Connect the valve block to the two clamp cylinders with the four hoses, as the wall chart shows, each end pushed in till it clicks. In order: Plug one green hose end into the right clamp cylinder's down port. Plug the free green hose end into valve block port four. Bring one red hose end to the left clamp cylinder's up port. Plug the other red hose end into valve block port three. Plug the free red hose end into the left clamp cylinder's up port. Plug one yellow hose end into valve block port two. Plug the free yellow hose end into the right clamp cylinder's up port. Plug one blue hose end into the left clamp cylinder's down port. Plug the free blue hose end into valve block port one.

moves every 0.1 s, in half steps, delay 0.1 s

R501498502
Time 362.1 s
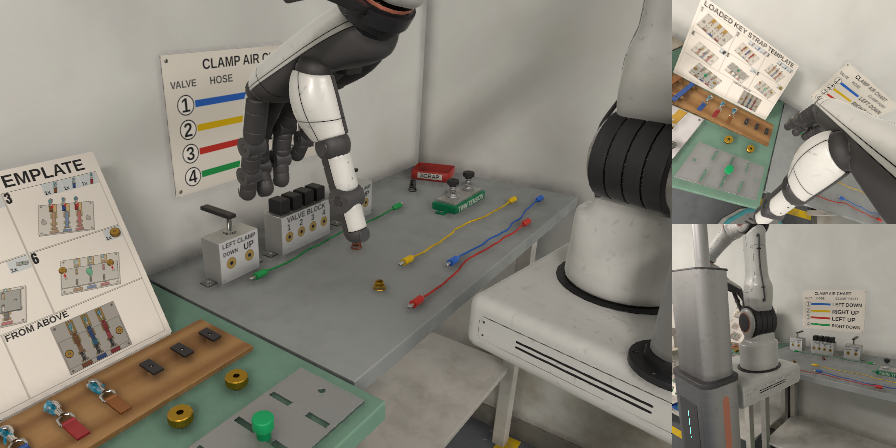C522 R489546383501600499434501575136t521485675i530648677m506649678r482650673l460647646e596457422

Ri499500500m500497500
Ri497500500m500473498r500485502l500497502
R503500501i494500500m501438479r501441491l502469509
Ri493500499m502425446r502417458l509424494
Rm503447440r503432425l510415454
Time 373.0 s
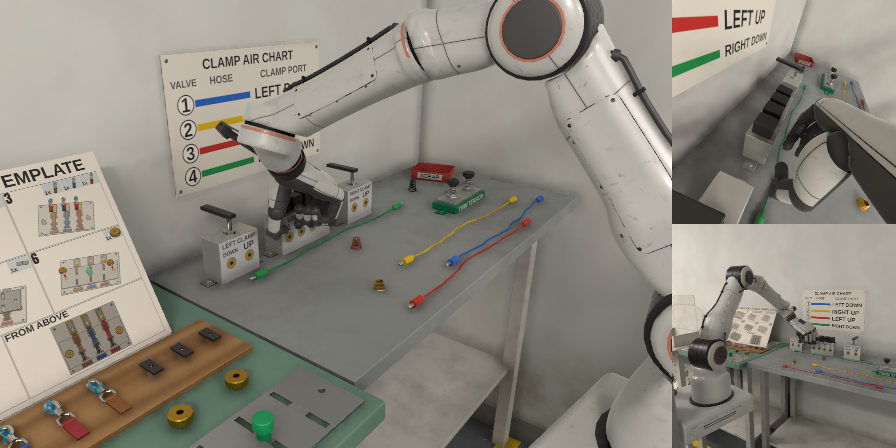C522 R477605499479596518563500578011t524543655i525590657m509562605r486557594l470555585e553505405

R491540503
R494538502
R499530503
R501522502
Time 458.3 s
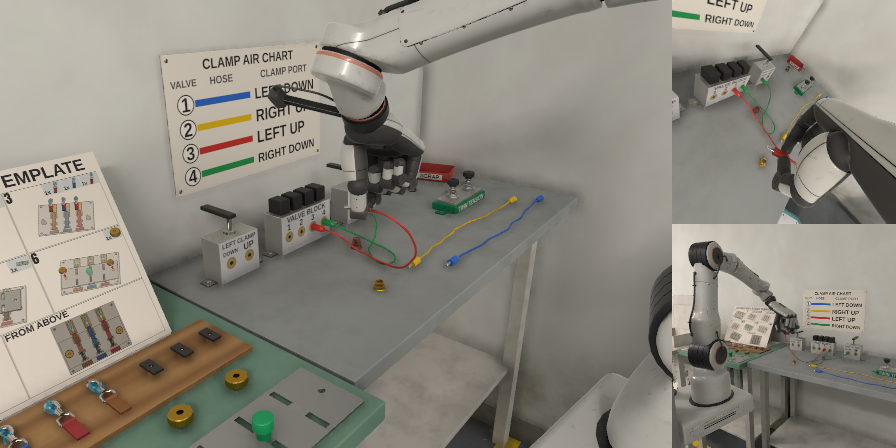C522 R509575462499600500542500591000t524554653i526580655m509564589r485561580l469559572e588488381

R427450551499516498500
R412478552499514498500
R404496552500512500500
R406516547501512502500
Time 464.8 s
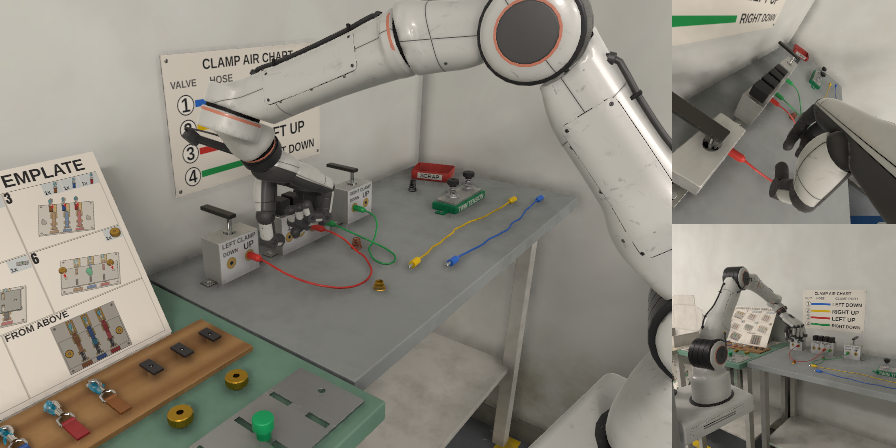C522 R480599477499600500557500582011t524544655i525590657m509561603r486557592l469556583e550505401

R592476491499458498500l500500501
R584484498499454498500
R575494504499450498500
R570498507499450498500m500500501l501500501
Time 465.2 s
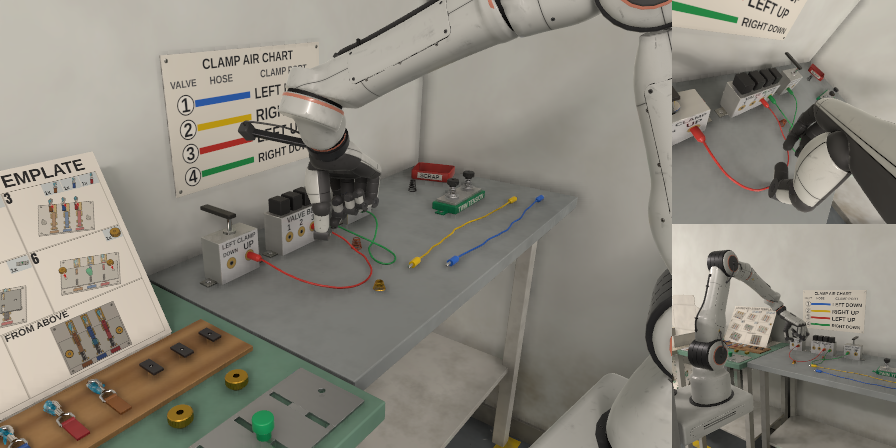C522 R500595476500600500522500598012t524543655i525590657m509562605r486557594l469555584e577491389

R568498508500450500500
R567498509500450500500
R564498507500452500500
R560498507500454500500
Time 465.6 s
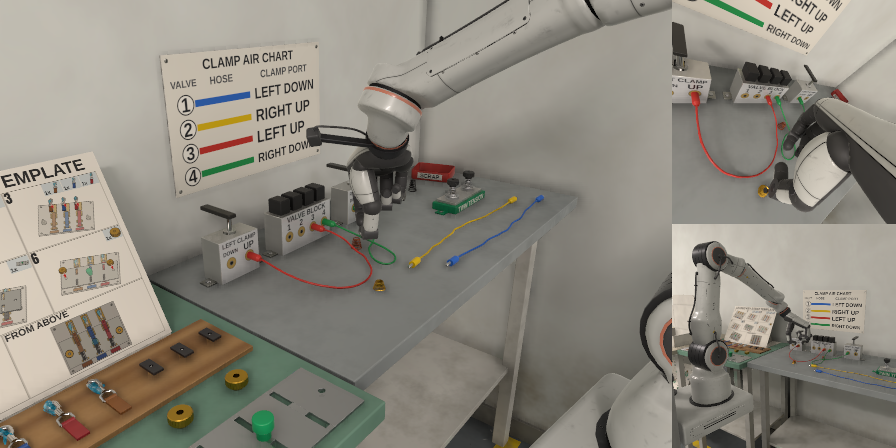C522 R513595478500600499488501599011t524543655i525590657m509562605r486557594l470555585e589488382

R553498507500460500500
R547498507500466500500
R542500505500470500500
R537498504500472500500
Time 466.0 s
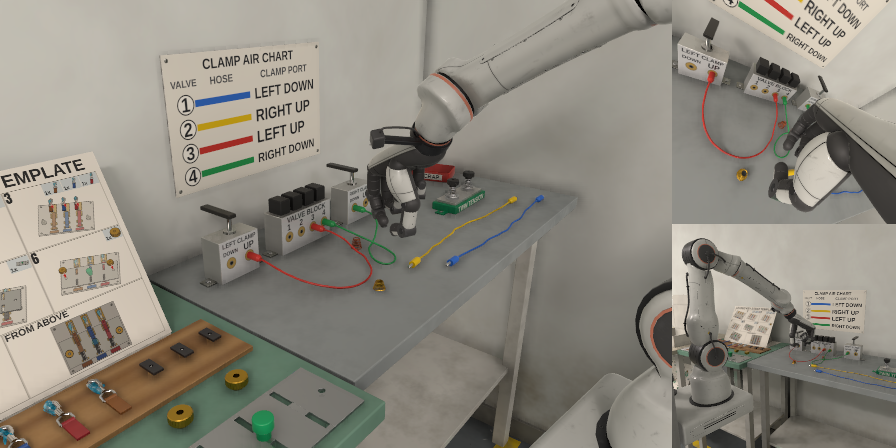C522 R524594479500600500459500591011t524543655i525590657m509562605r486557594l470555585e597487376

R535500505500472500500
R534502505500472500500
R534508505498474501500
R534512505498474501500
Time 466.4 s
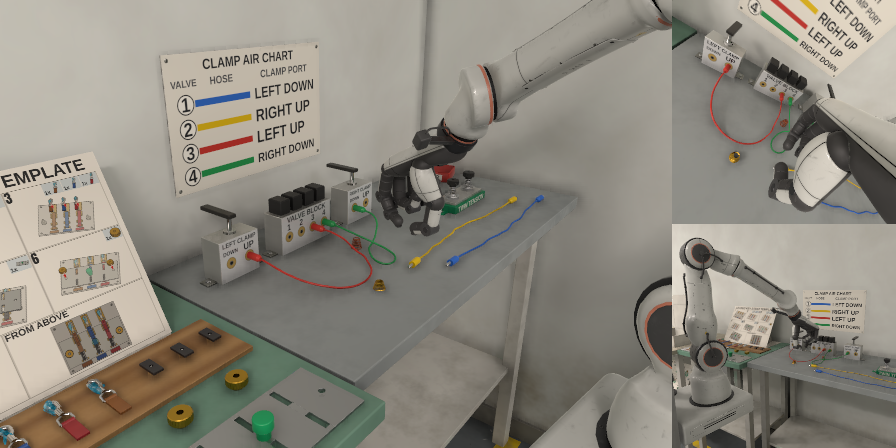C522 R531595481500600500441500581011t524543655i525590657m509562605r486557594l470555585e598488373

R535518505500472500500
R537524504500470500500
R535540505500470500500
R531552504500472500500
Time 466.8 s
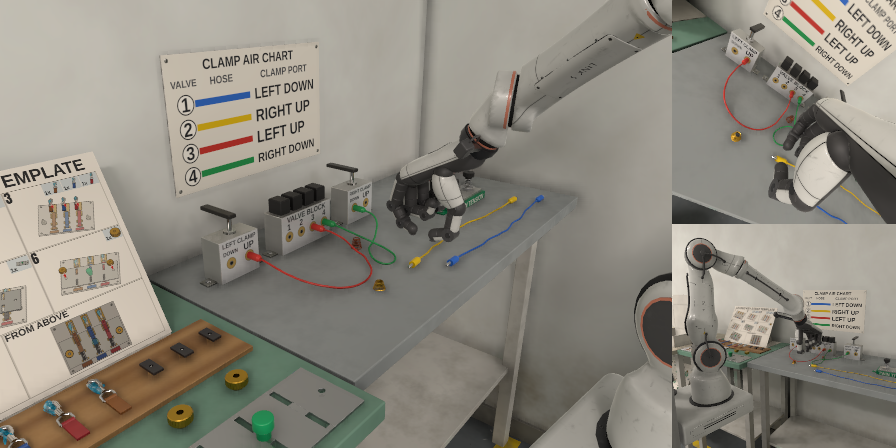C522 R539599482500600500426500567011t524543655i525590657m509562605r486557594l470555585e597487376

R524548502500478500500
R516534503500486500500
R509516501
R502504499500498500500
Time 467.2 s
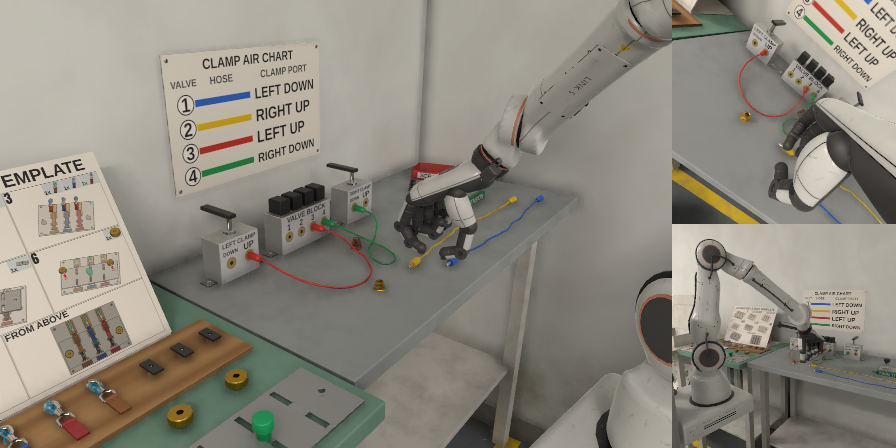C522 R543609483500600500417500556011t524543655i525590657m509562605r486557594l470555585e595488384

hold
hold
B501499500
B509493500
B520483500
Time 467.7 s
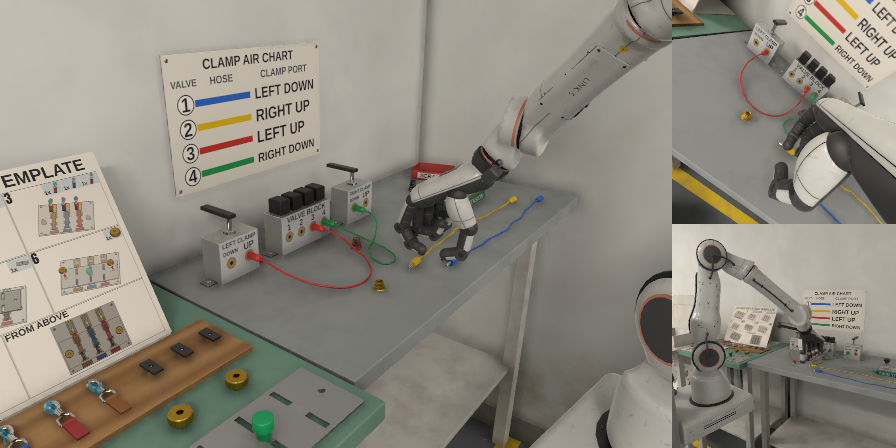C522 R543609483500600500417500555011t524543655i525590657m509562605r486557594l470555585e595488385

B529475500
B530475500
B523481500
B511490500
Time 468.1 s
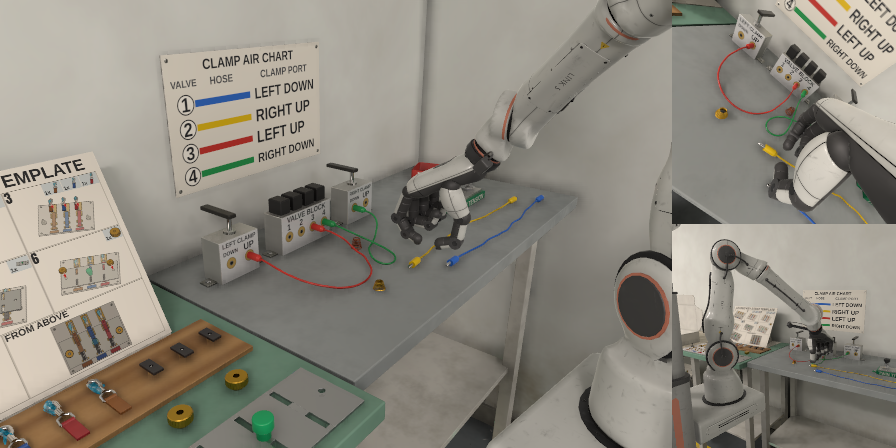C522 R543609497500600500417500556011t524543655i525590657m509562605r486557594l470555585e594488399

hold
hold
hold
hold
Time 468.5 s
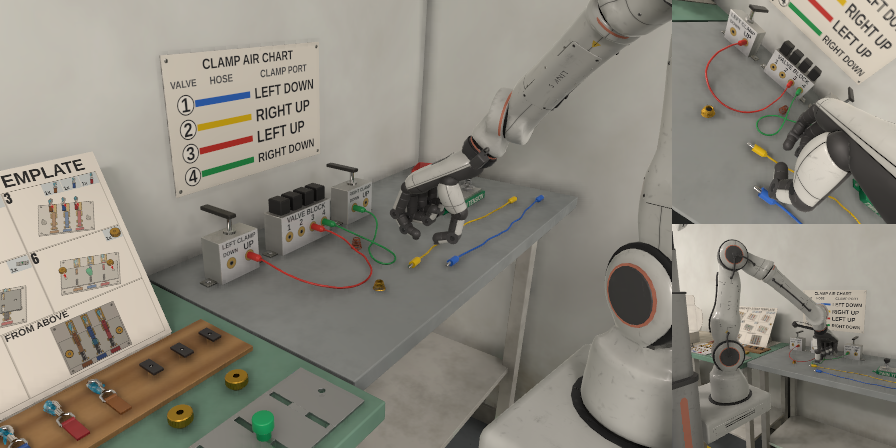C522 R543609500500600500417500556011t524543655i525590657m509562605r486557594l470555585e594488402

hold
hold
R491512493
R482526485
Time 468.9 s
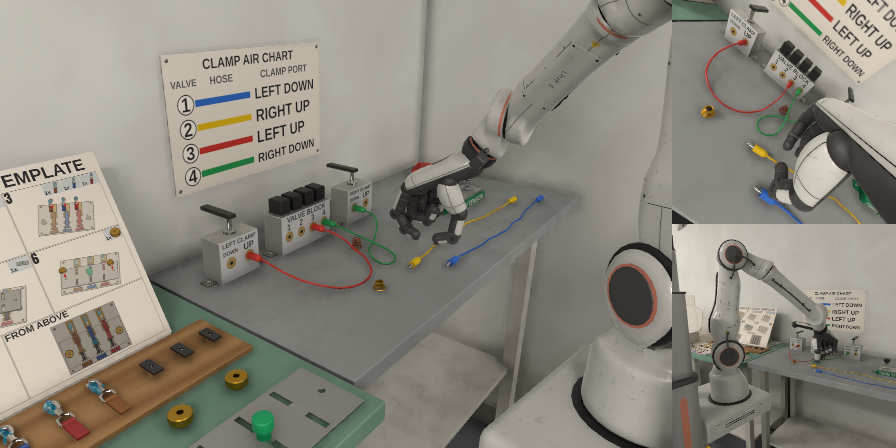C522 R542610500500600500417500556011t524543655i525590657m509562605r486557594l470555585e594488403

R479536482
R481538483500502500500
R490534489
R495524493
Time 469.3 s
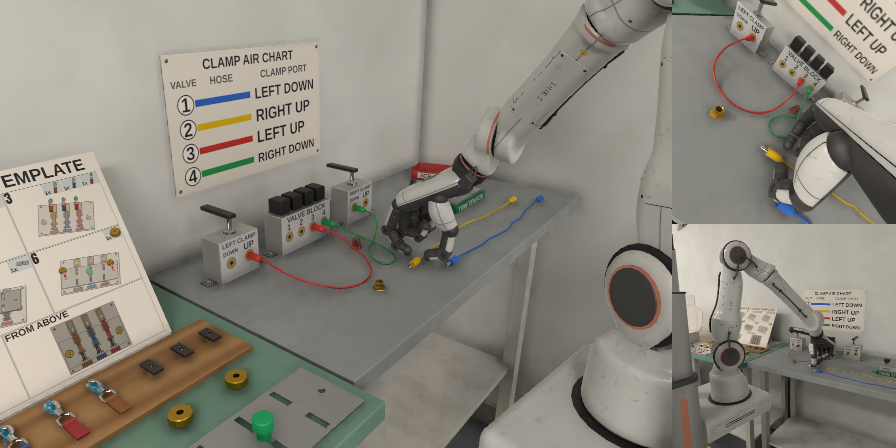C522 R538618497501600499417501556011t524543655i525590657m509562605r486557594l470555585e593488406

R499512496
hold
Ri500501501
Rt500503500i500498501
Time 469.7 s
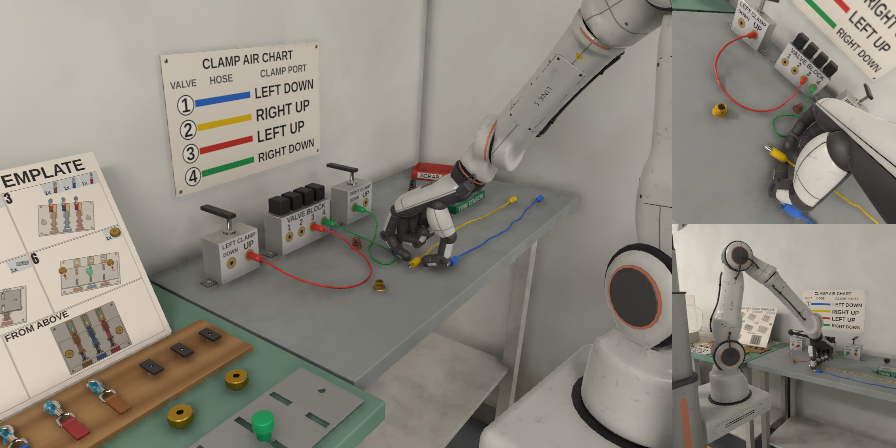C522 R538619497500600500417500556011t524543655i525589656m509562605r486557594l470555585e593489407

Rt500505500i500496501
hold
Rt500504500i500496501
Ri500496501
Rt500502500i500496501
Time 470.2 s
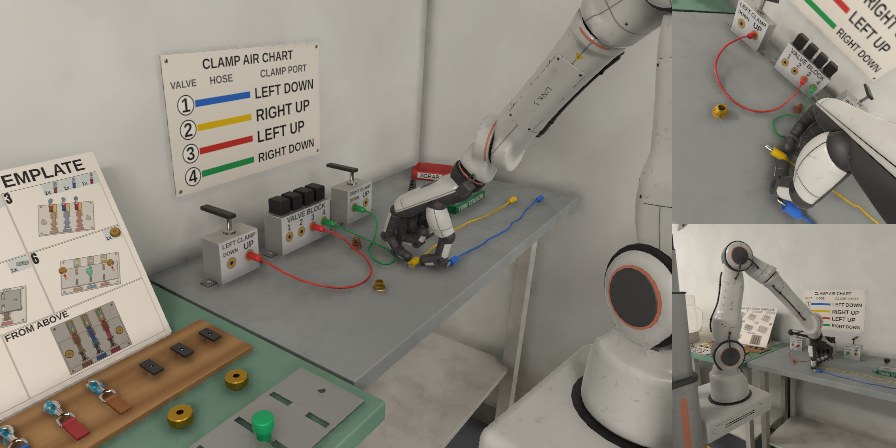C522 R538619497500600500418500557004t524548655i525586656m509562605r486557594l470555585e593489406

Rt500503500i500496501
Rt500504500i500496501
Rt501504498i501496499l500500499
Rt502515492i503486492m500500496r500500497l500501497
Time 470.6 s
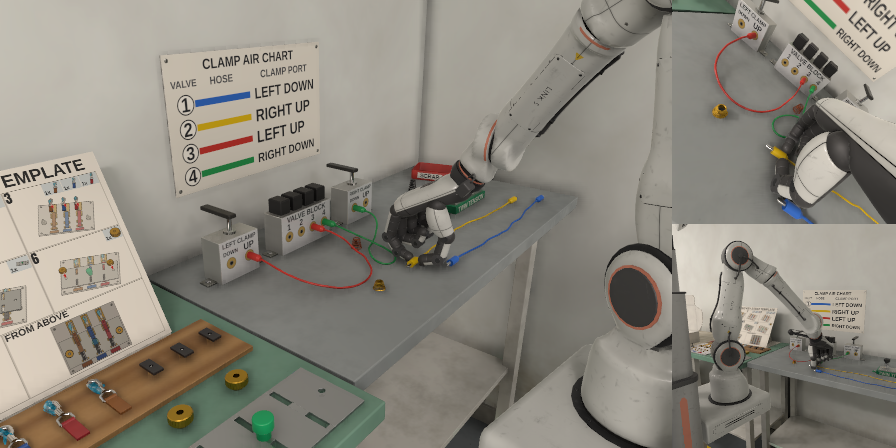C522 R538619497500600500418500557000t524550655i526582656m509562605r486557594l470555585e593489406

Rt504524485i505477485m500499495r500500496l501500496
Rt504527484i505475484m500500495r500500496l501501496
Rt504527485i505475485m500500495r500500496l501501496
Ri505475485m500500495r500500496l501501496
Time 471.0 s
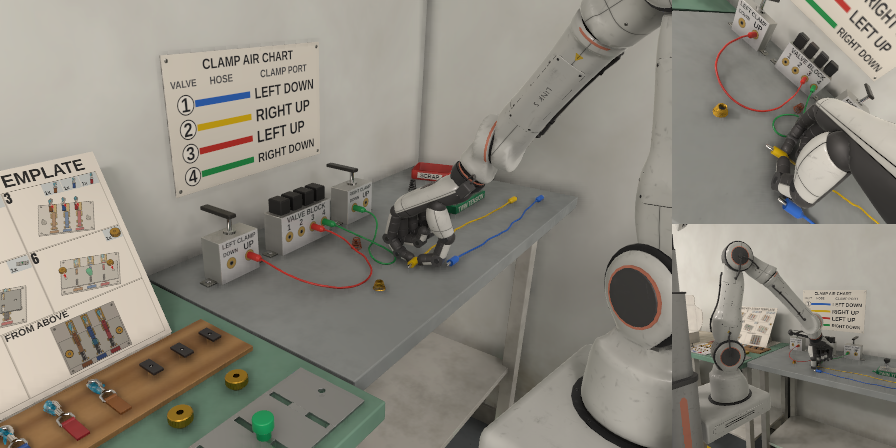C522 R538619496500600500417500556000t525553653i526580655m509561600r486557590l470556581e592489407

Rm500500496r500501496
Rm500500496r500501496l500501497
Rm500500496r500501496l500501497
R501498497m500500496r499501496l500501497
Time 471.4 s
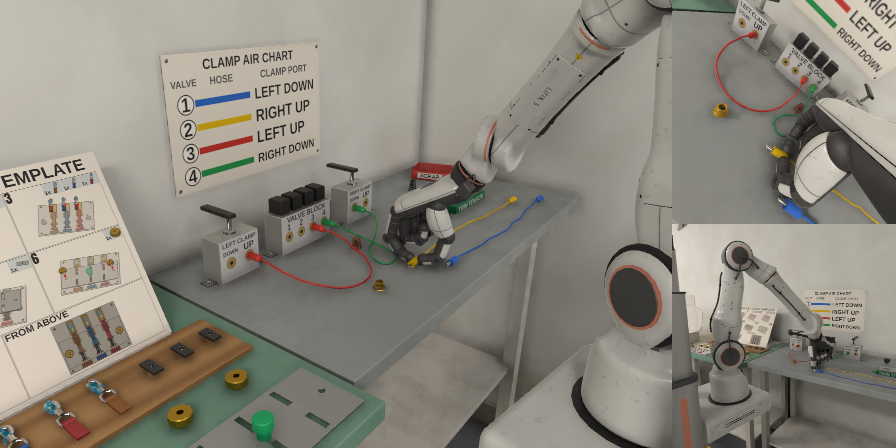C522 R538619496500600500417500556000t524553653i526580655m509562594r486558584l470558576e592489407

R499484496
R495464493501504502500i505475484m500502498r499502498l500501498
R485444486503514503500
R473432478503522503500
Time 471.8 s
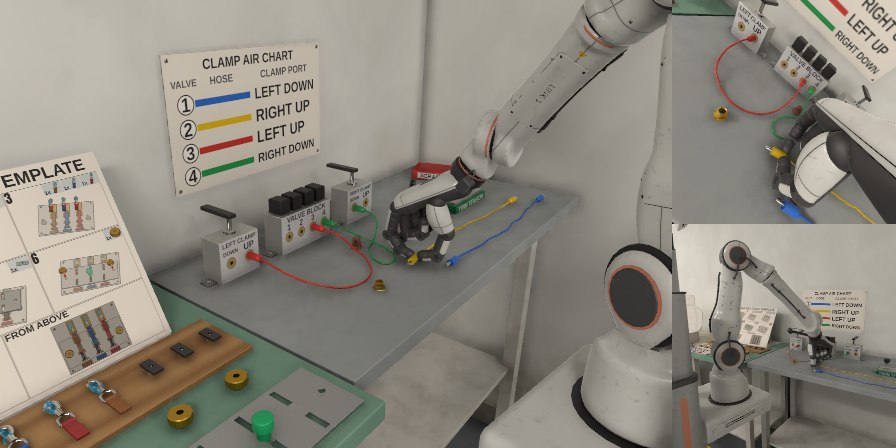C522 R537616496500600500418500557000t524554653i526580655m509562591r486559581l469559573e593488403

R470434474503524503500m500501499r500502499
R473442478503522503500
R474446479501520502500
R476448479501520502500
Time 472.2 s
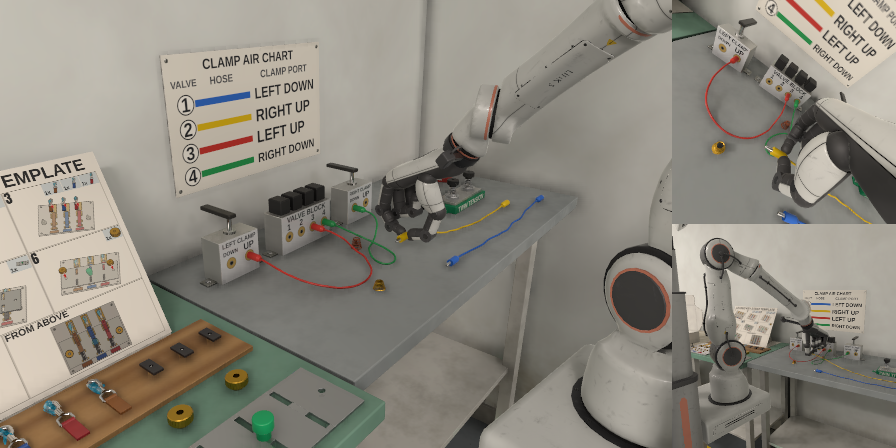C522 R531602491497600503429496570000t524554653i526580655m509564589r486561580l469559572e599488389

R476448481503520503500
R476450481503520503500
R474450481501520502500
R474444479503522501500
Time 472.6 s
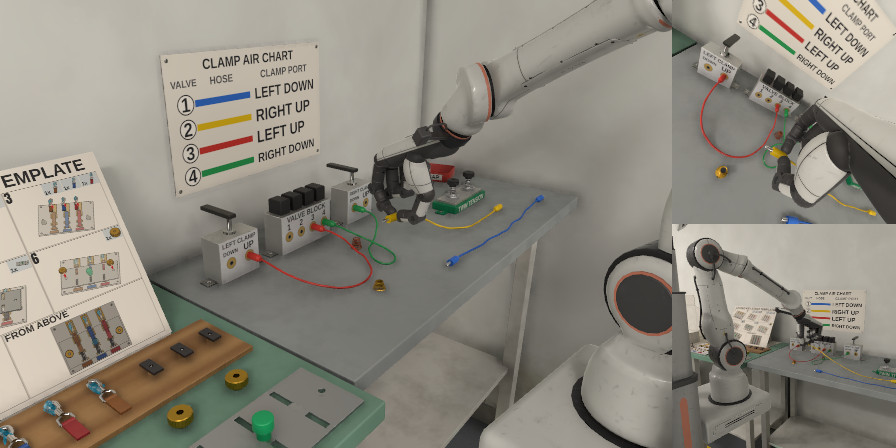C522 R526591487496600505440493580000t524554653i526580655m509564589r486561580l469559572e605489381

R471440478503524503500
R466432476503528503500
R461424478505532502500
R453418487507534502500
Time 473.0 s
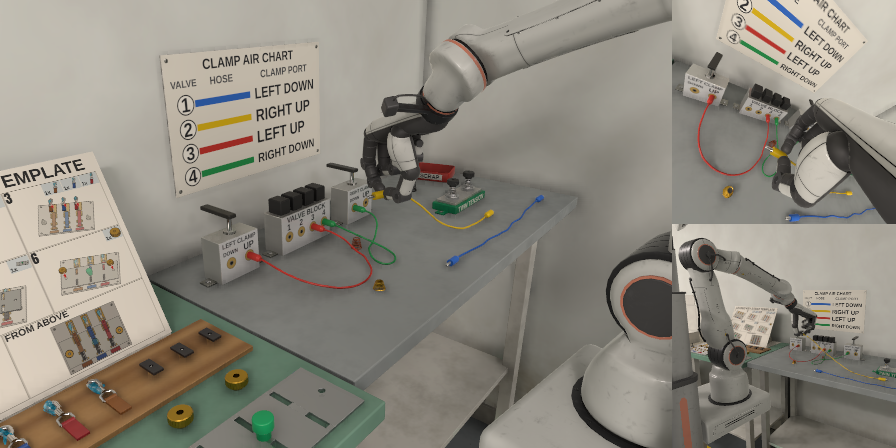C522 R519578482495600508456490589000t524554653i526580655m509564589r486561580l469559572e612490378

R446422502507536502500
R443444520505538502500
R447472535505540502500
R456510543506538500500
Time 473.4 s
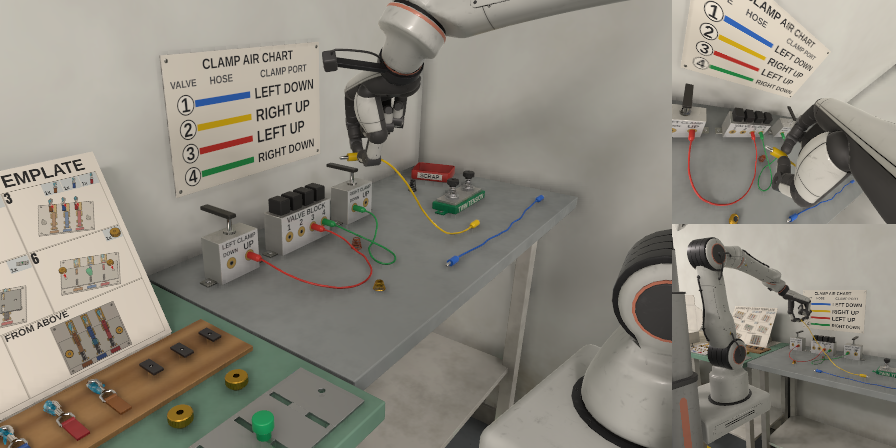C522 R508562482496599515482484597000t524554653i526580655m509564589r486561580l469559572e608489386

R468546543506536500500
R479570537506532500500
R489578529506528500500
R493576523506526500500
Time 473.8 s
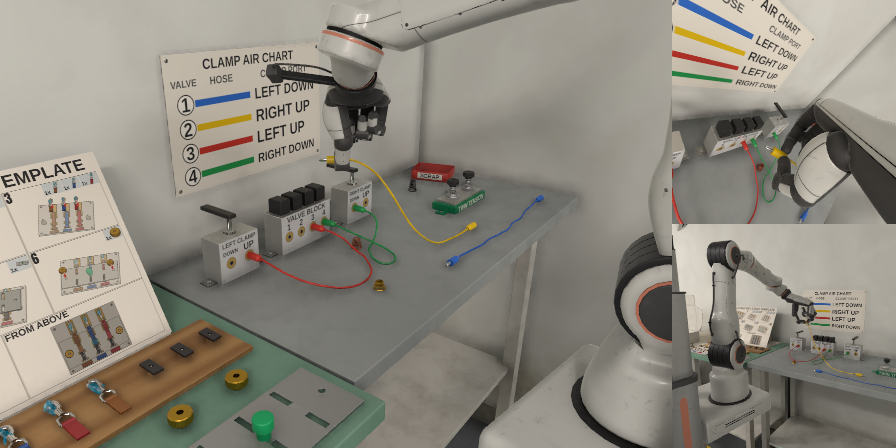C522 R501569491500598520509480598000t524554653i526580655m509564589r486561580l469559572e591488397

R496576520506526498500
R496574520506524498500
R496576520506524498500
R496572518504522499500
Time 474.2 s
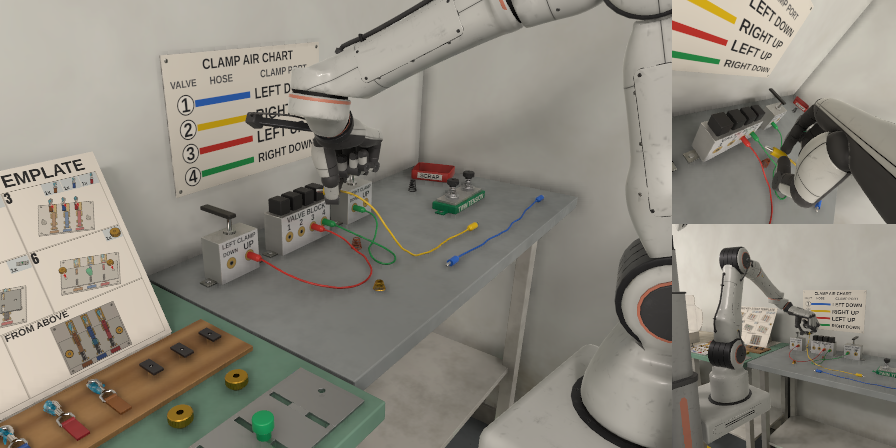C522 R499586496506597523527476593000t524554653i526580655m509564589r486561580l469559572e576491404

R496568518504522499500t506526486i505475483
R499558515504520499500
R499542511504514499500
R500524506503508501500
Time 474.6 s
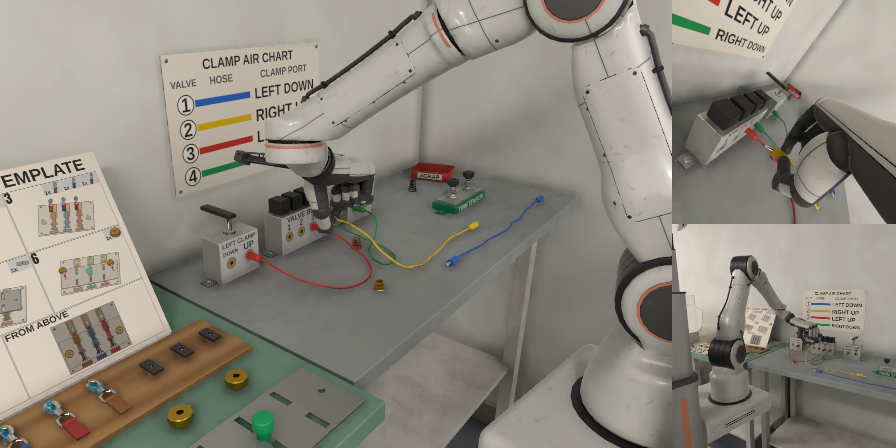C522 R499601500511596524542473587000t524554653i526580655m509564589r486561580l469559572e562497412

hold
hold
hold
R501500502
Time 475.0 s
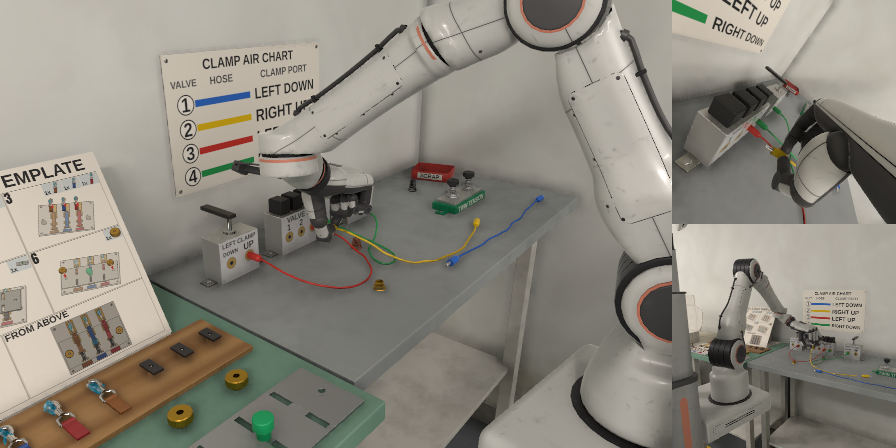C522 R498604501512596525545472585000t524554654i526580655m509564589r486561580l469559572e559498413

R496508506500510500500
R489518510500520500500
R479528518497530499500
R474530524497532499500
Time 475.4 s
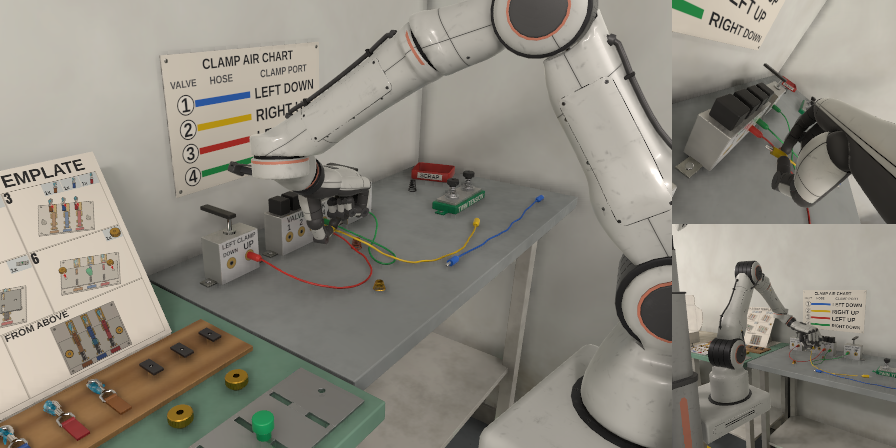C522 R497606502513596524552472581000t524554654i526580655m509564589r486561580l469559572e555501415

R473524526499522498500
R476514521500510500500
R487504511
R497500503501500502500
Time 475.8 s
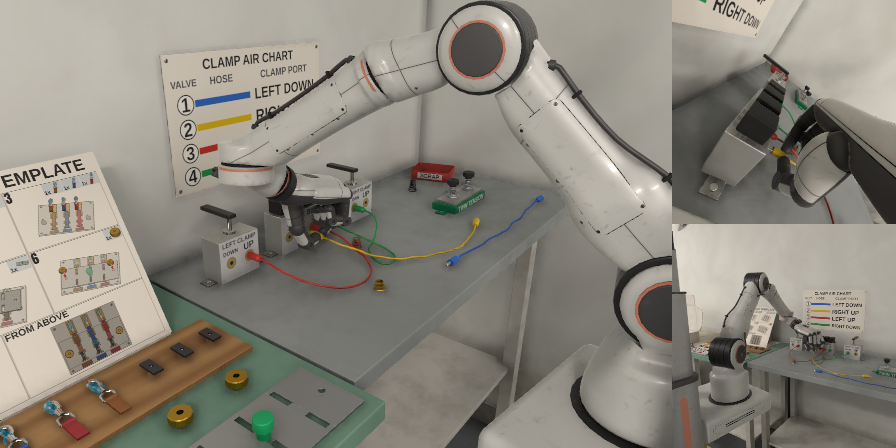C522 R491612507518596520564473572000t524554654i526580655m509564589r486561580l469559572e543512423

hold
hold
R502496499
R501496502
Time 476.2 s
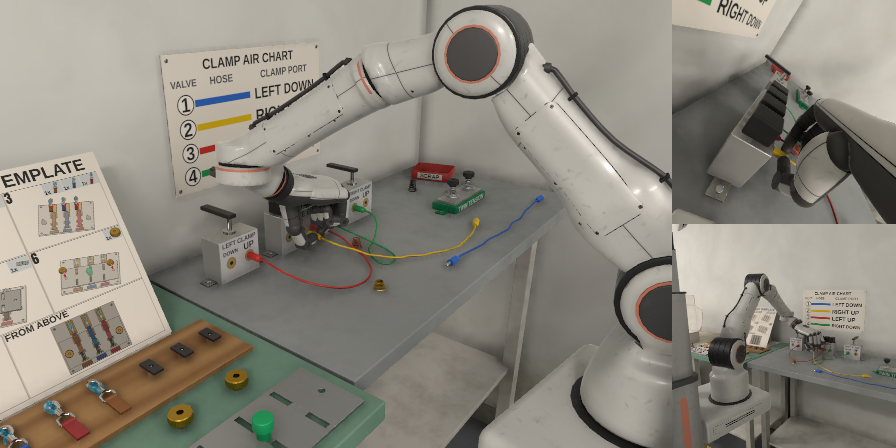C522 R490612508518596520565473571000t524554654i526580655m509564589r486561580l469559572e543512423

R497496503
R496498506
R494498506
R494498506
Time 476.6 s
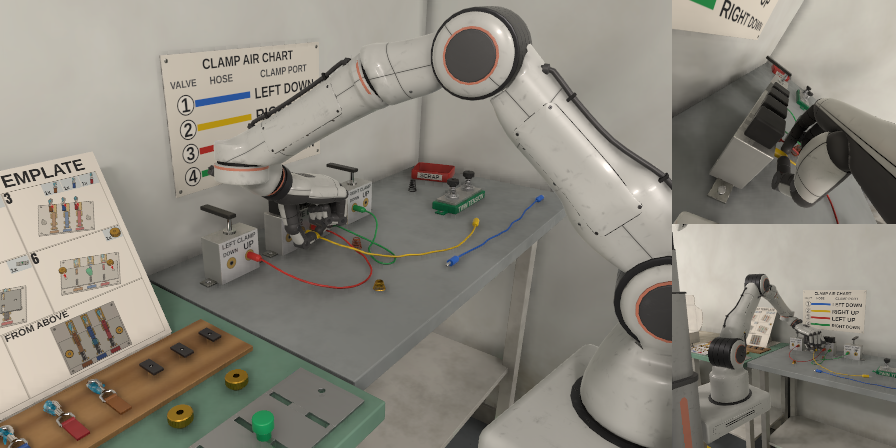C522 R489612508518596520565473571000t524554654i526580655m509564589r486561580l469559572e542513423

hold
hold
hold
R495496504
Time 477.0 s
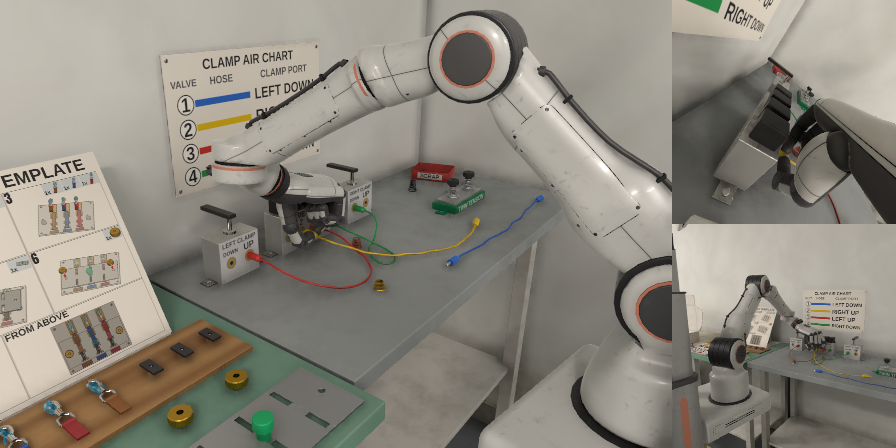C522 R489612509518596520565473571000t524554654i526580655m509564589r486561580l469559572e541514424

R488496508
R483498512
R484498514
R480496515503500501500t508525486i506474482
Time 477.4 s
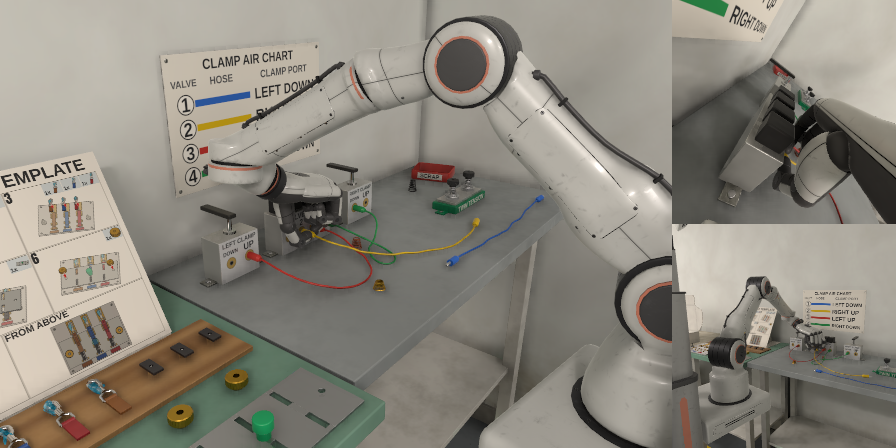C522 R487612510518596520565473571000t523554653i526580656m509564589r486561580l469559572e540516425

R476496517t506526484i506474483
R483496512500498500500
R483496512
R485496512
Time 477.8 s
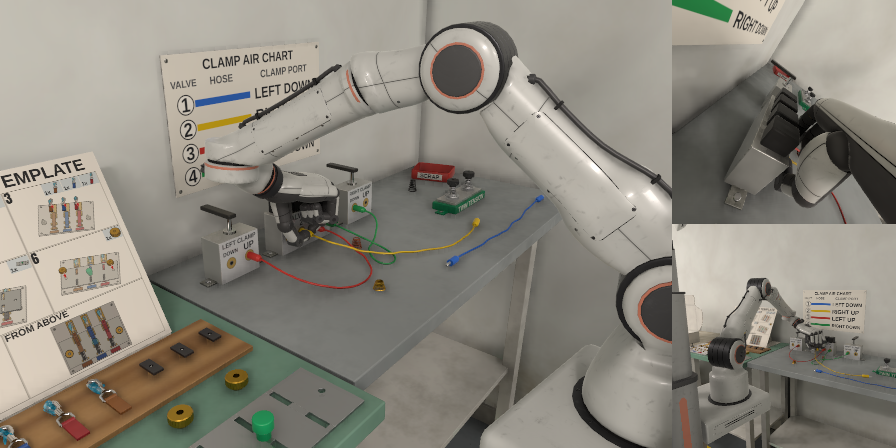C522 R485612511518596520566473570000t520554653i526580656m509564589r486561580l469559572e539517425

hold
R489496510t506520489i504479487
R499496503t502507497i501492497
R508496497t500499500i499500500
R509498495t500499500i499501500
Rt500498499i500502499
